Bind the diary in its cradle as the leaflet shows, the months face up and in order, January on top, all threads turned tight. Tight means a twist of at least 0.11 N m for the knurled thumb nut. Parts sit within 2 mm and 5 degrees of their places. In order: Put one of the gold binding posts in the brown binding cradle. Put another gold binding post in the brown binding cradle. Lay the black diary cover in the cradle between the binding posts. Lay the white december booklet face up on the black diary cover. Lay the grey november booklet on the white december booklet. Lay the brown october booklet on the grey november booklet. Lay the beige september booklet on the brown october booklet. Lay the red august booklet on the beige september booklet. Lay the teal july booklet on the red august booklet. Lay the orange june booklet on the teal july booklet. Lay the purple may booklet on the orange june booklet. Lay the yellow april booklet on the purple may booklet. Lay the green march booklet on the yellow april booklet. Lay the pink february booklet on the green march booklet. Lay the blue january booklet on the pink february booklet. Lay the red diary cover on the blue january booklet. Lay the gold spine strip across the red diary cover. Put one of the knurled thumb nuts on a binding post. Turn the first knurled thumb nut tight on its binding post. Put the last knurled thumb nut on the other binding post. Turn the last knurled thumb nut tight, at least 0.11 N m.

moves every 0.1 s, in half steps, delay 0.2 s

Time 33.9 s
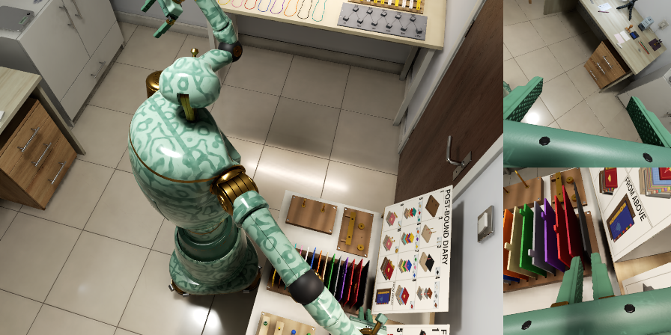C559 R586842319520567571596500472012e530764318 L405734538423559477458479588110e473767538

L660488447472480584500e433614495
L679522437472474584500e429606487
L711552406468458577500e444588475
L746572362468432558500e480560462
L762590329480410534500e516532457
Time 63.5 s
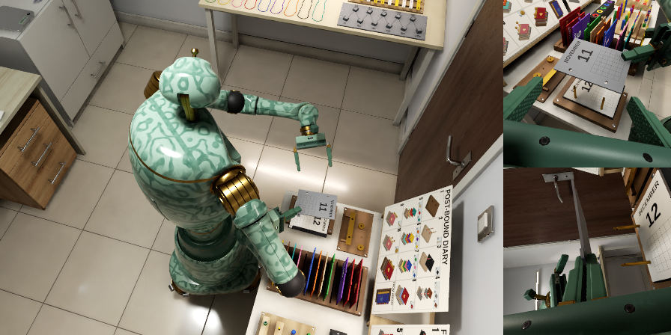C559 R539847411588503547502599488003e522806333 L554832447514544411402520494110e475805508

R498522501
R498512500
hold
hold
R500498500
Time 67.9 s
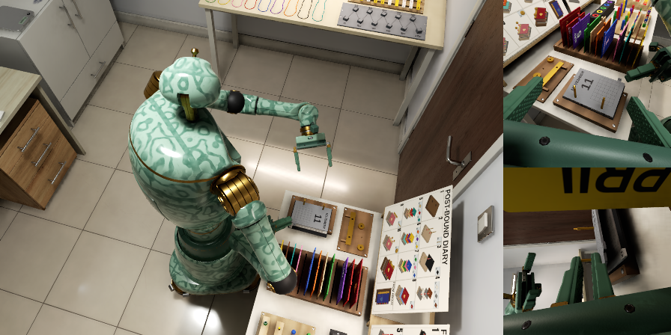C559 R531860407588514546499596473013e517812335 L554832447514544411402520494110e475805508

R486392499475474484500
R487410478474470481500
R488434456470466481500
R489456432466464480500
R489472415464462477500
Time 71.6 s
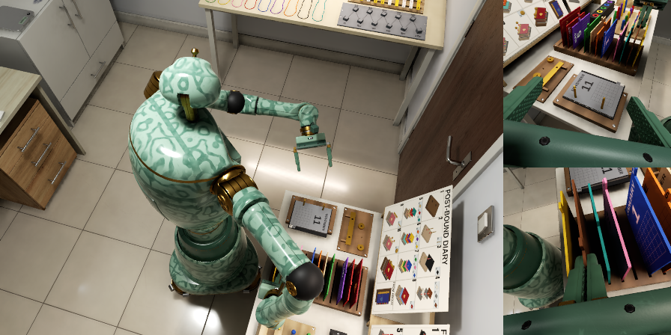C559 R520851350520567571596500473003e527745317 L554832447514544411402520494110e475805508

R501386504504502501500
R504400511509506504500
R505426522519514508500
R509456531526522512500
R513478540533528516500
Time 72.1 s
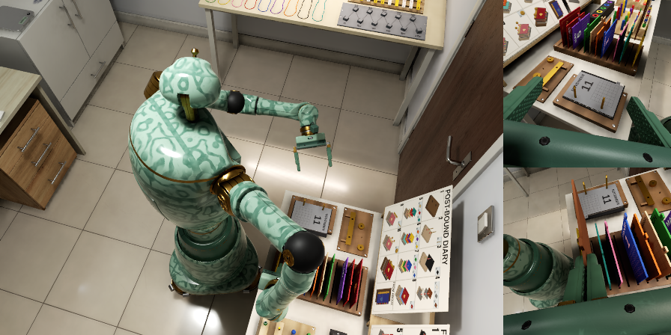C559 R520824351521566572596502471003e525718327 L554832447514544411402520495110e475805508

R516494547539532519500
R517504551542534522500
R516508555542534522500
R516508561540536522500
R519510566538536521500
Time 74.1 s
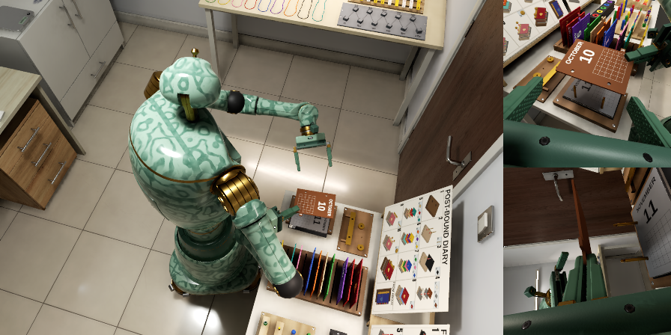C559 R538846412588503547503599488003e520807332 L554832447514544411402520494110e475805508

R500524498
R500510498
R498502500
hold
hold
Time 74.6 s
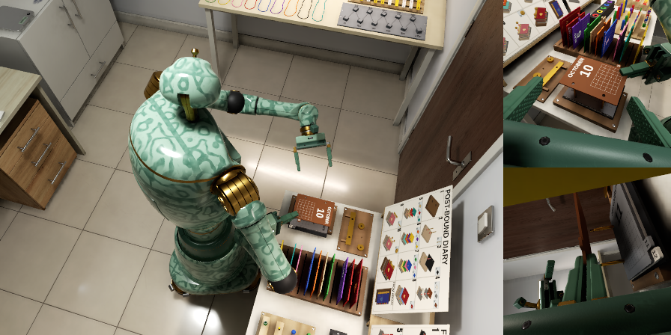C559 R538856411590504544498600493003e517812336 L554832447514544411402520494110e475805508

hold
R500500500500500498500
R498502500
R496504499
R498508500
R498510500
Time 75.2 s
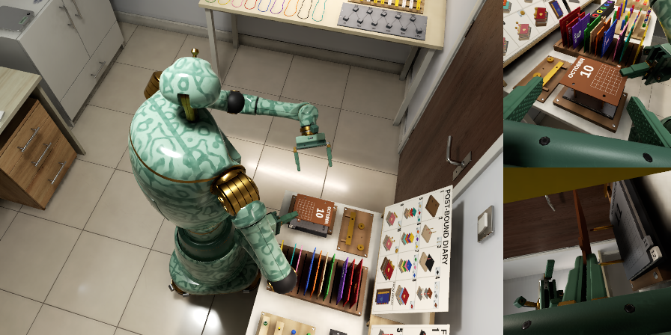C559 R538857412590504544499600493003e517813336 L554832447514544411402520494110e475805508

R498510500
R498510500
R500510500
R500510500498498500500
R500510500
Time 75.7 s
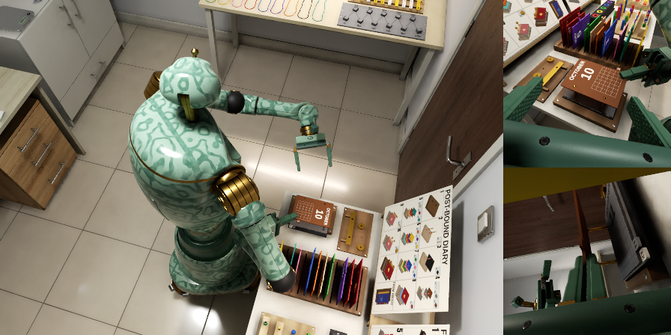C559 R537860411590504544499600493003e516814337 L554832447514544411402520494110e475805508

R500510500498500500500e504502509
R500510500496500501500
R500510500493500503500
R498510501493500503500
R500510502494500501500
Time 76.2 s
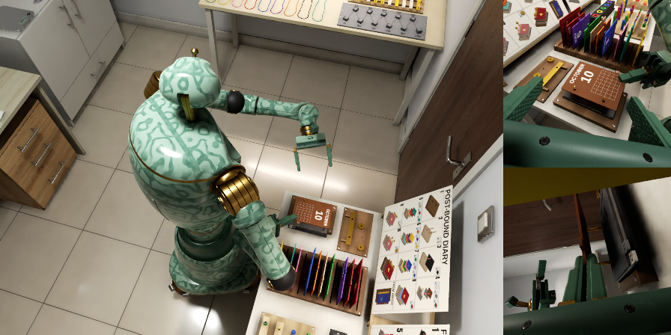C559 R538863411589505544499600490003e517814339 L554832447514544411402520494110e475805508

R500512500494500501500
R500512500493500503500
R498512501493500503500
R498508501496500501500
R500506500496500501500
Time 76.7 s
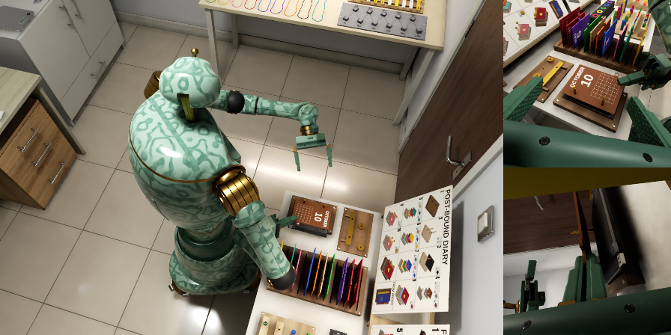C559 R538866412589509544497599484003e517815339 L554832447514544411402520494110e475805508

R500504500
hold
hold
R500500500500500500510
hold
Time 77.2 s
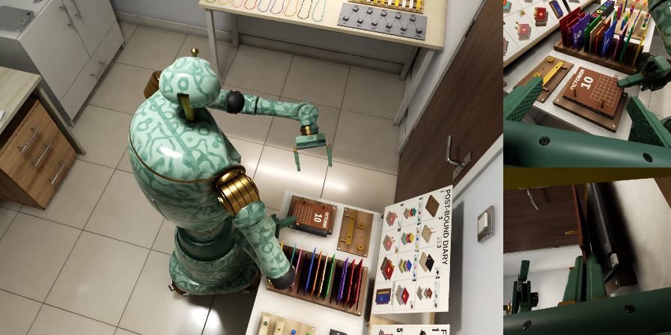C559 R538868412589512543496598481003e517815340 L554832447514544411402520494110e475805508

hold
hold
R498498500
R493498494
R488498489
R479494483498498500500
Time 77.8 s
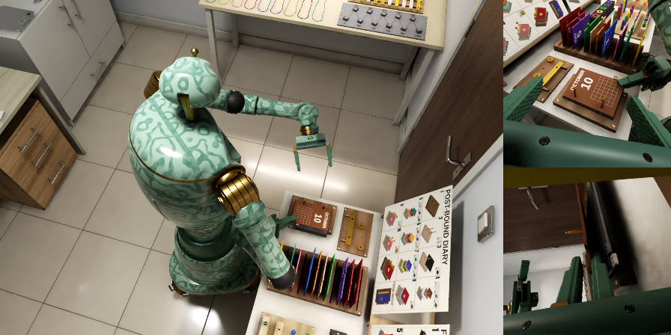C559 R537868412589512543496598481013e517815340 L554832447514544411402520494110e475805508

R474484480
R473462483495494497500
R476438490488488491500
R479412501482482490500
R484392508478478487500
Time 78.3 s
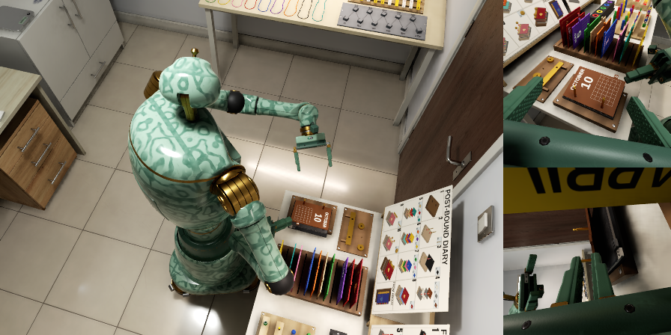C559 R531860407587512547500597476013e515811333 L554832447514544411402520494110e475805508

R491390502477474484500e535424457
R499404485475472484500e541406458
R510424459470470481500
R519448435468466478500
R529466412464462477500
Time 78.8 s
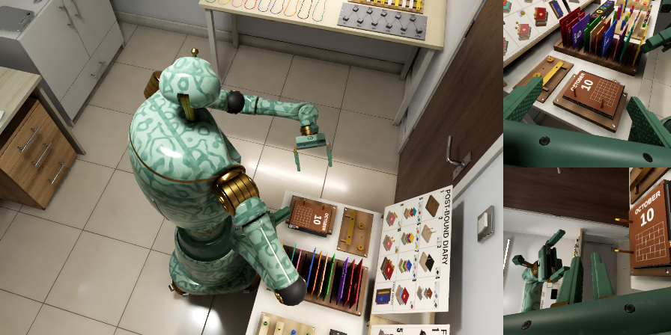C559 R529834404576515563520587455013e524787321 L554832447514544411402520494110e475805508

R534480397462462479500
R536484391462462479500
R534488391464464477500
R533496395464464477500
R532506397462462479500
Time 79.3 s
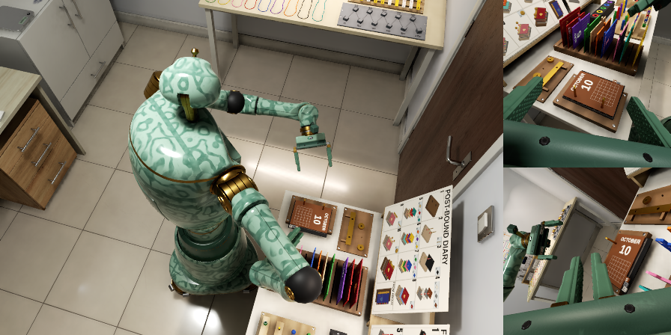C559 R538828377555527579554561442013e526746317 L554832447514544411402520494110e475805508

R529520402462464479500
R526532405462464479500
R523540409462464479500
R523544409462464479500
R522546413464464479500
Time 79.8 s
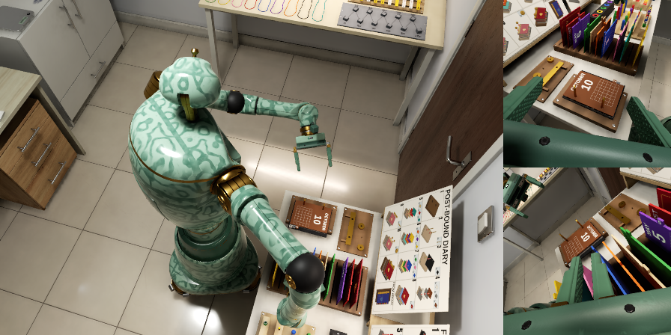C559 R545833352535545582580531449013e527737319 L554832447514544411402520494110e475805508

R522548423466466480500
R521546445471474483500
R517544471478482489500
R514542501487490493500
R511538525495496497500
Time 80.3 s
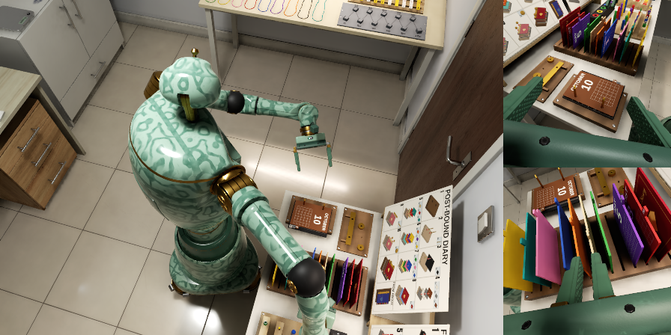C559 R551846333521564573595502470013e528743318 L554832447514544411402520494110e475805508

R509534533
R509530533
R505522524
R503512515
R500506508
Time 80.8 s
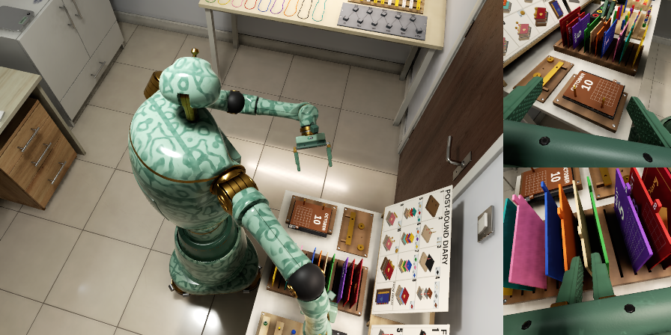C559 R554856339520567572596499473013e528750317 L554832447514544411402520494110e475805508

hold
hold
hold
R500498500500500500487
hold
hold
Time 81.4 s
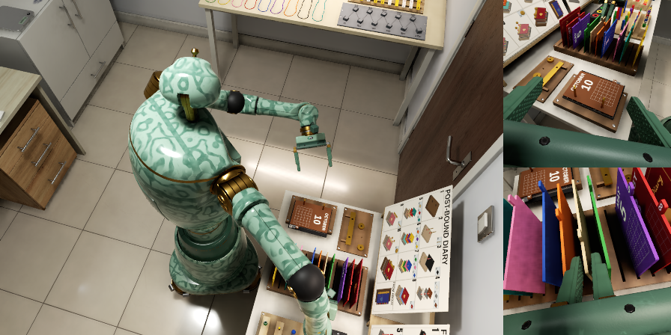C559 R554857340520567571596499473013e528751317 L554832447514544411402520494110e475805508

hold
R498490500
R498476500
R500452500
R500424500
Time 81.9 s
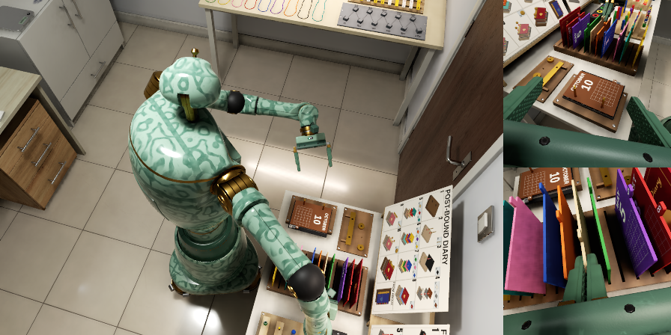C559 R554854340521567571596499473003e528748317 L554832447514544411402520494110e475805508

R500400500
R500388502
R499388506504502501500
R495402513509506504500
R492424525519512508500
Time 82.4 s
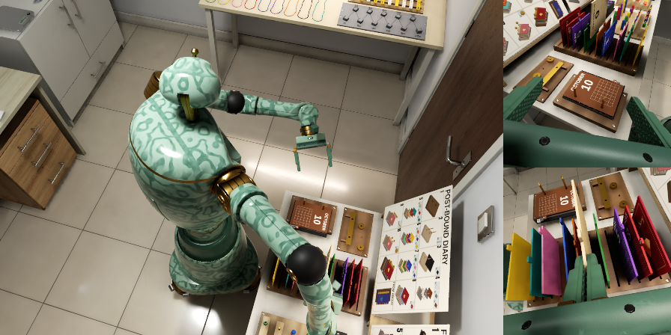C559 R554831340521568571596499472003e527730322 L554832447514544411402520495110e475805508

R489452538527520515500
R487478548535526518500
R485496556539532519500
R482504561541534520500
R481506565540536522500
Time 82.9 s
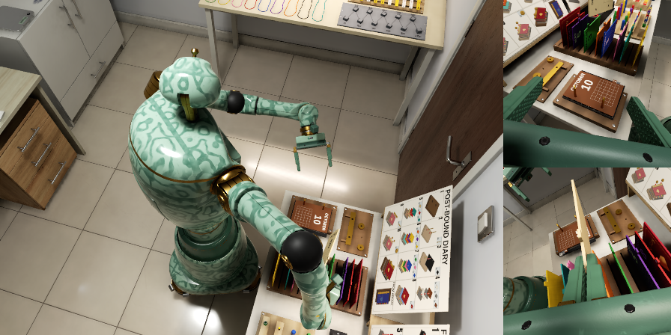C559 R552817350527554580589518458003e523719326 L554832447514544411402520494110e475805508

R484508570542536524500
R484512576542534522500
R485514583540534522500
R484516585540534522500
R484518587540534522500
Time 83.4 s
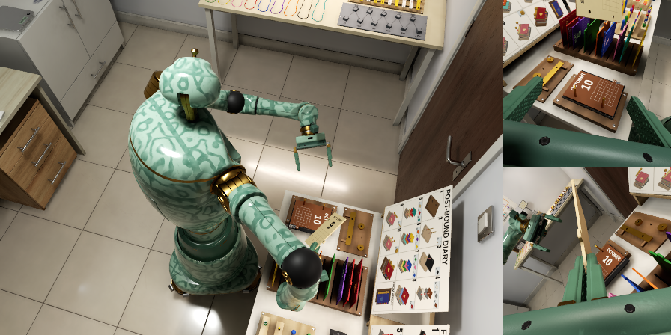C559 R547821371549526583561557446003e525734319 L554832447514544411402520494110e475805508

R485520589540534522500
R486522585538534523500
R484528585540534524500
R483532580540534522500
R484538576538532521500
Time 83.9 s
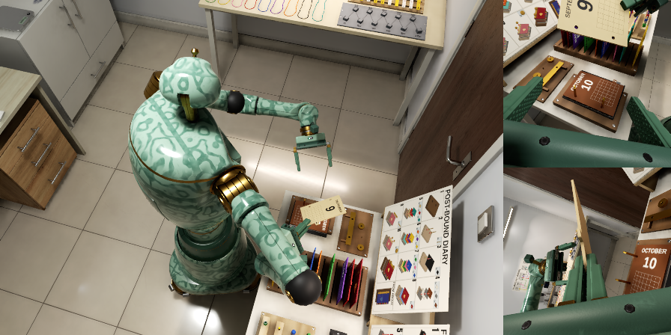C559 R544826393569511572533584456003e527758316 L554832447514544411402520494110e475805508

R483550566534530520500
R482564549533528518500
R483572531527524515500
R484578517522520513500
R486572507514514509500
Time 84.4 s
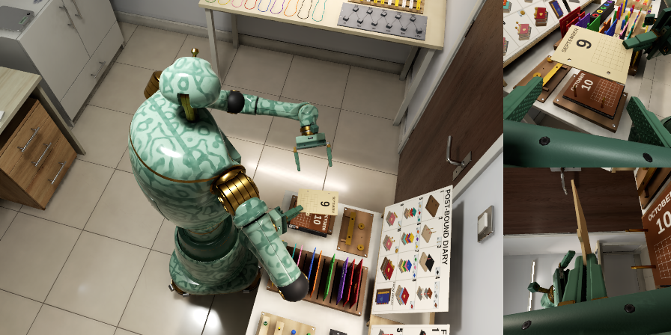C559 R540842410586503550505599485003e522802329 L554832447514544411402520494110e475805508

R491558502509508506500
R496538501
R498522500501500502500
R498510500
hold
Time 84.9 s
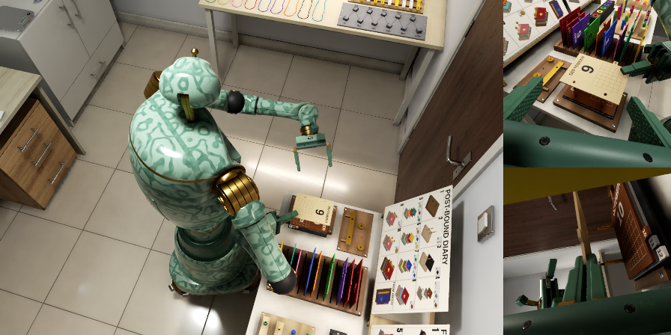C559 R538856412590503544500600493003e517812335 L554832447514544411402520494110e475805508

R500500500
hold
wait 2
R500502498e507500506
R500504498
R500508500
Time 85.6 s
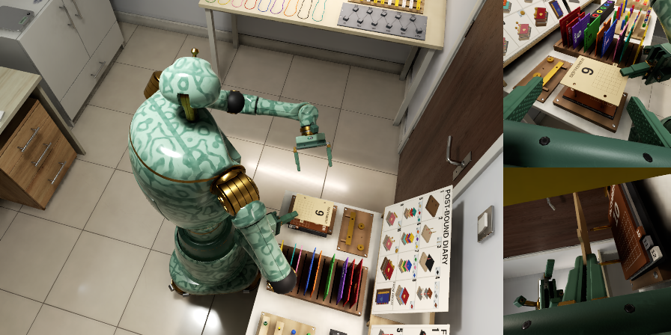C559 R538857411590504544499600493003e517812336 L554832447514544411402520494110e475805508

R500510500
R500508500
R500508500
R498510500
R498510501
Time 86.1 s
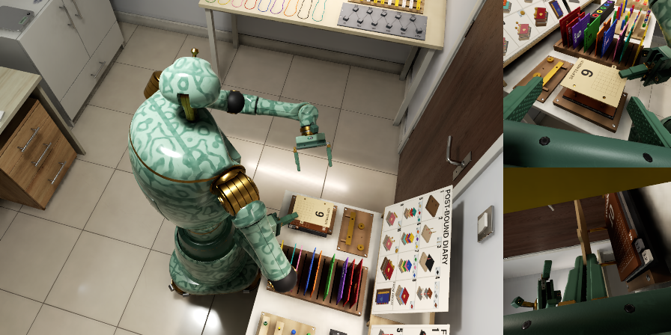C559 R538859411590504544499600493003e517813337 L554832447514544411402520494110e475805508

R498510500
R500510500498500501500
R500510500496500501500
R500510500496500501500
R500510500496500501500
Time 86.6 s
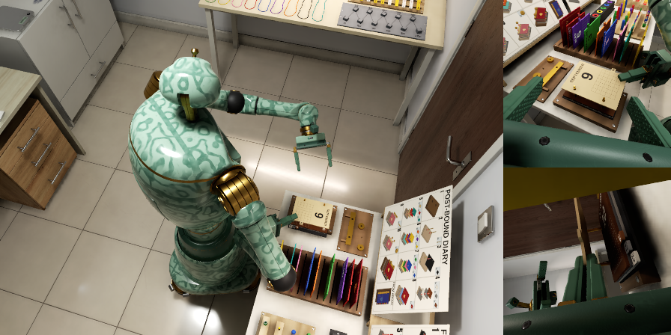C559 R538862411590505544499600492003e517814338 L554832447514544411402520494110e475805508

R500510500493500503500
R500510502493500503500
R498510501494500501500
R498510500494500501500
R500510500493500503500
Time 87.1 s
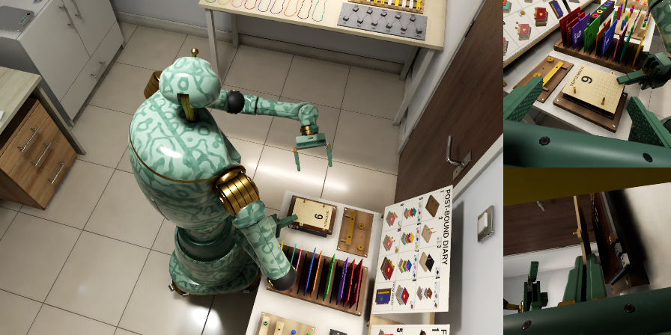C559 R538865412589509544497599486003e517815339 L554832447514544411402520494110e475805508

R500506500
R500504500
R498502500498500500500
hold
R500498500
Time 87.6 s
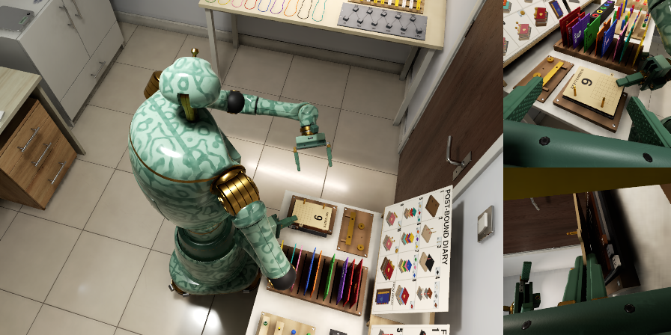C559 R538867412589511543496598482003e517815339 L554832447514544411402520494110e475805508

R500498500
hold
R500498500500500500510
hold
hold
R498500500
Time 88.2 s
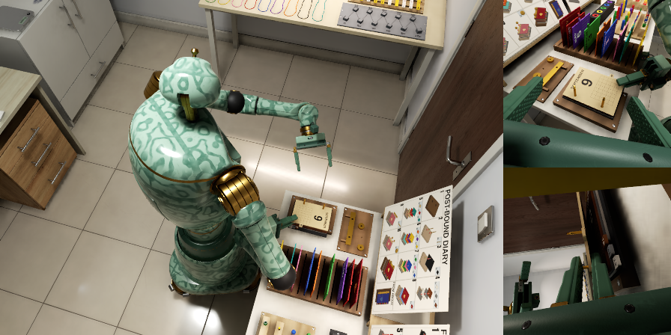C559 R538867412589512543496598482013e517815339 L554832447514544411402520494110e475805508

hold
R493500494
R488498489
R479492483
R472482479499496498500
R471460483493492494500
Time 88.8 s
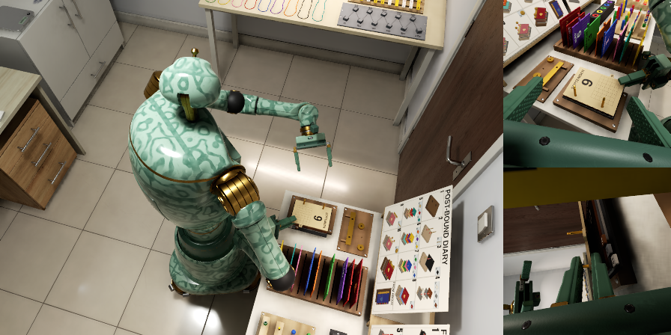C559 R536867410589512543496598482013e516815339 L554832447514544411402520494110e475805508

R475434492488488491500
R479404503480482489500
R486388507477476486500e533432456
R499392498475474484500
R511406480474472481500
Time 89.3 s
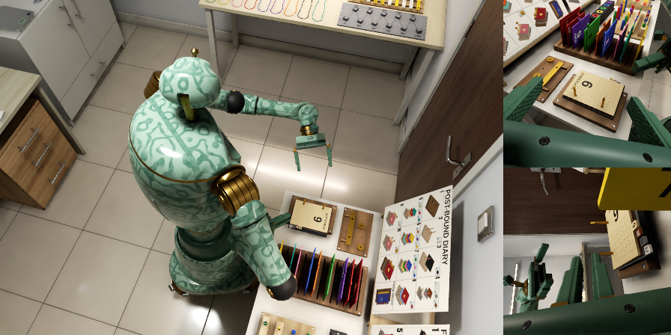C559 R529847408583512554506595468013e519803327 L554832447514544411402520494110e475805508

R526432451470468481500
R542456426468466480500
R553472406468466480500
R557482396466466480500
R560486393466466480500
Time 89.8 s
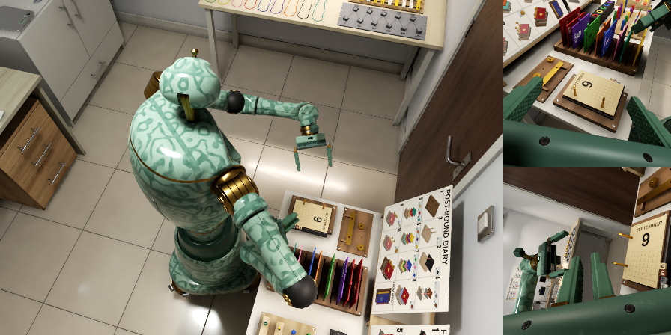C559 R537830393567518572534579448013e527764316 L554832447514544411402520494110e475805508

R560488393466466480500
R558494392464466479500
R556502394464466479500
R555516398464464479500
R552528399462464479500
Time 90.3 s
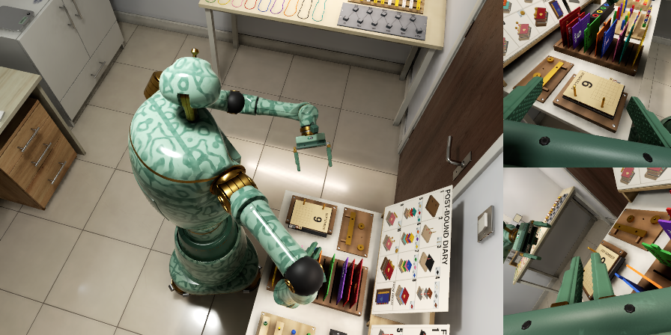C559 R552828366549532581562553442013e526740318 L554832447514544411402520494110e475805508

R552540399462464477500
R550546401462464477500
R548548402462464479500
R546548410464466479500
R542548434469472483500
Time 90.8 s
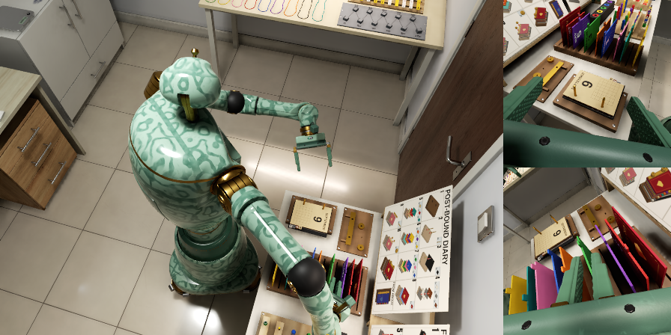C559 R566837338529553580588519456013e528742318 L554832447514544411402520494110e475805508

R534548461477478486500
R524544495486488491500
R515542524493496494500
R510538535
R508532535500500500500
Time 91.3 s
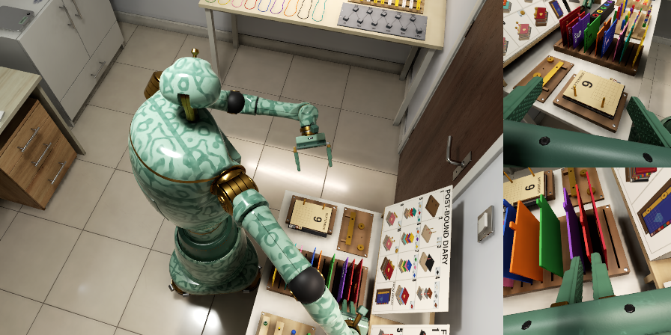C559 R575850327520567572596500473013e529756317 L554832447514544411402520494110e475805508

R506522526
R502514517
R500506508
R501502504
R500500502
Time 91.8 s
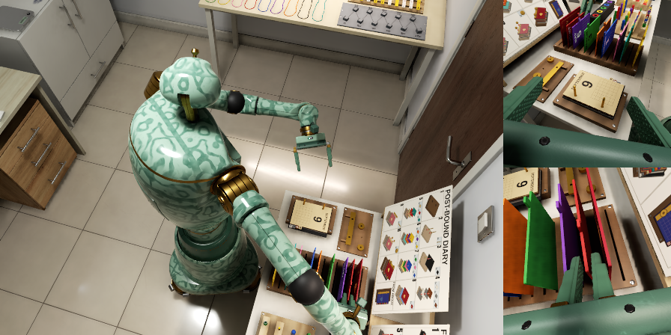C559 R577856333520567572596499473013e529761317 L554832447514544411402520494110e475805508

hold
R498498500500500500487
hold
hold
hold
R498496500
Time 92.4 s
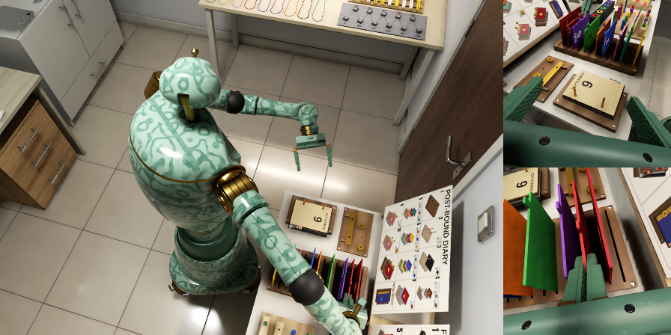C559 R577856334521567572596499473003e529761317 L554832447514544411402520494110e475805508

R498484500
R500466502
R500436502
R500410500
R500390500
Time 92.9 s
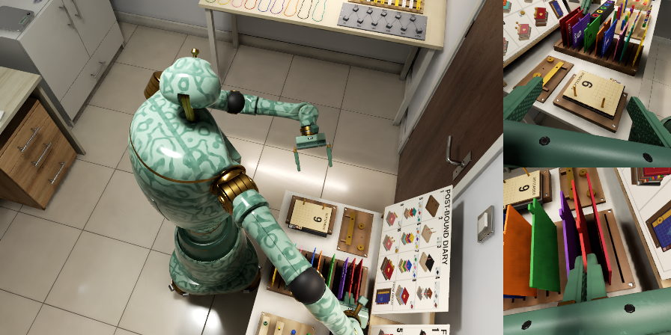C559 R577849334521567571596499473003e529754317 L554832447514544411402520494110e475805508

R500384502502500500500
R493392511507504504500
R487410520513508507500
R480440534522516511500
R472468549531524516500
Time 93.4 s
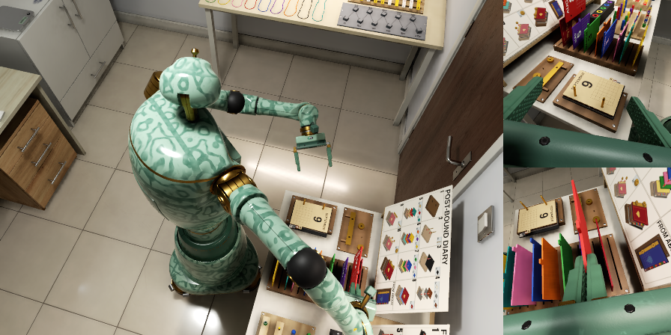C559 R576821336522565573595503469003e526730321 L554832447514544411402520495110e475805508

R465488560537532519500
R460500565540534522500
R459506570542534522500
R460508573540534522500
R461510579540534522500
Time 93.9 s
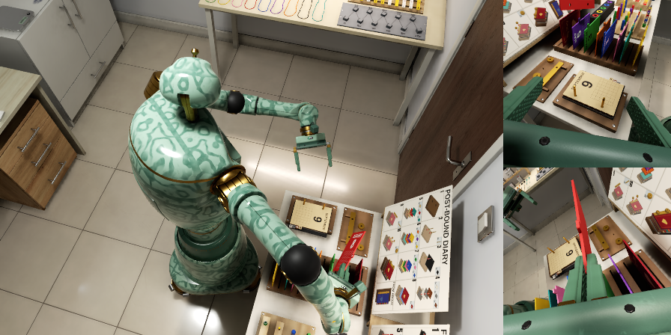C559 R568818350533546583582529451003e523727321 L554832447514544411402520495110e475805508

R461512585540534522500
R462514592542534522500
R462518594540534522500
R464520594540534522500
R464522594540534524500
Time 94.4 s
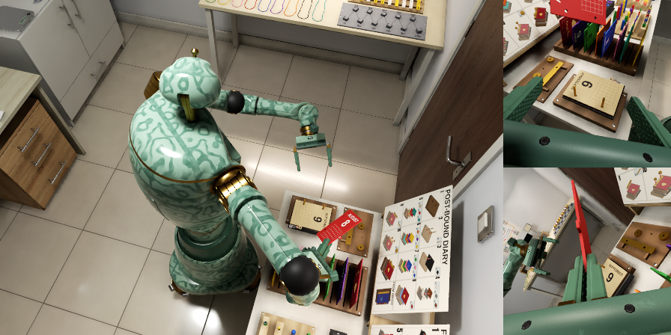C559 R558822373553522582555564447003e523736317 L554832447514544411402520494110e475805508

R462524592540534524500
R461530589540534522500
R464536584538532521500
R464544576538532521500
R463556561535530518500
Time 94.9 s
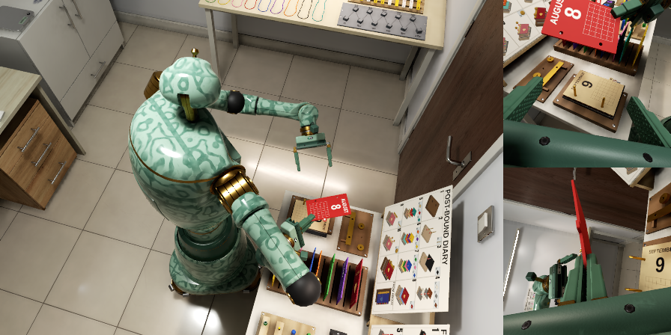C559 R548829398575507566523590464003e528767317 L554832447514544411402520494110e475805508

R465568545529526517500
R469576528523520514500e471598555
R474576513518516510500
R484564507513510507500
R491548502507506506500
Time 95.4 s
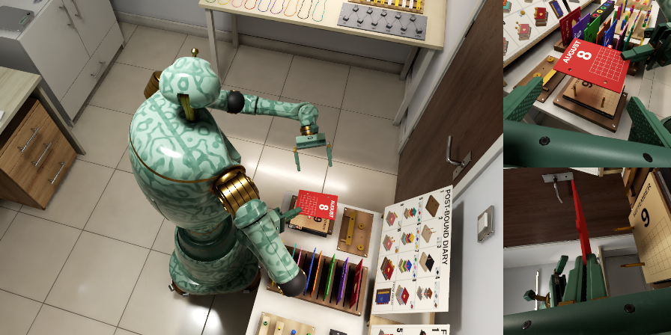C559 R539847411588503548503599488003e524804332 L554832447514544411402520494110e475805508

R496530501
R498516500
R498506500
hold
hold
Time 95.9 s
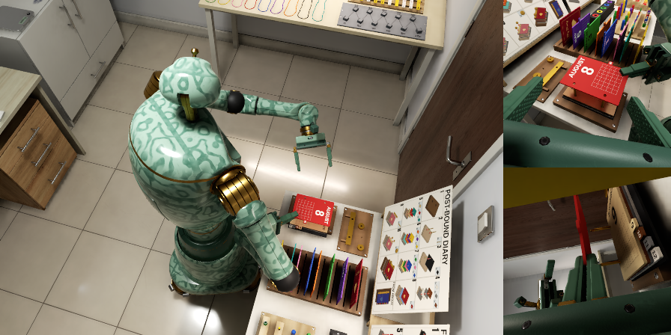C559 R538857411590504544499600493003e519812337 L554832447514544411402520494110e475805508

hold
R500500500
R500502500
R500504500
R500508500
R500510500
R498510500
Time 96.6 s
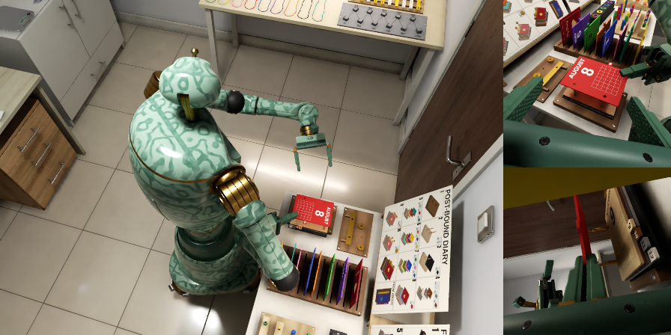C559 R538858411590504544499600493003e519812338 L554832447514544411402520494110e475805508

R498508500
R500508500
R500510500
R500510500
R498510500498500500500
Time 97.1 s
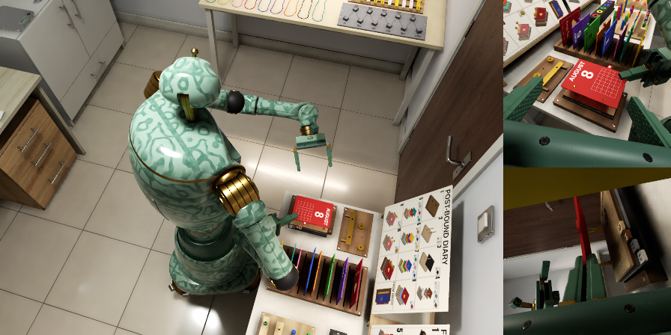C559 R538861411590504544499600493003e519814339 L554832447514544411402520494110e475805508

R498510500494500501500
R500510500493500503500
R500510502493500503500
R500512502491500502500
R500512500491500502500
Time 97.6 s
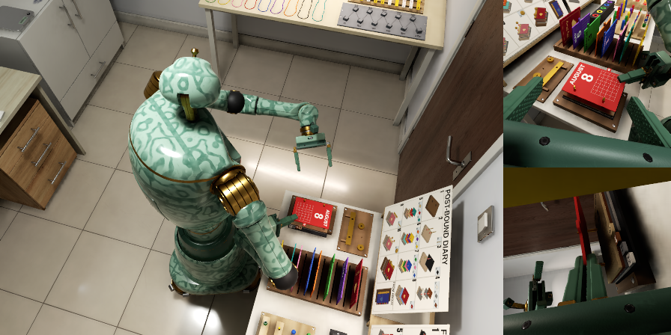C559 R538863411590507544498599489003e518814339 L554832447514544411402520494110e475805508

R500510500493500503500
R498506500496500501500
R498502500
hold
R500500500
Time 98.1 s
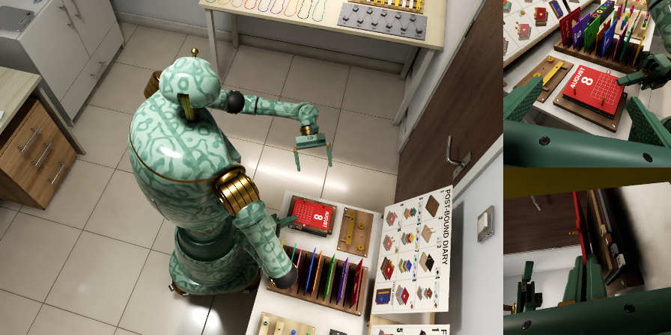C559 R538866412590511543496598483003e518815340 L554832447514544411402520494110e475805508

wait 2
R500500500498500500510
hold
R500498500500500500500
hold
R497498497
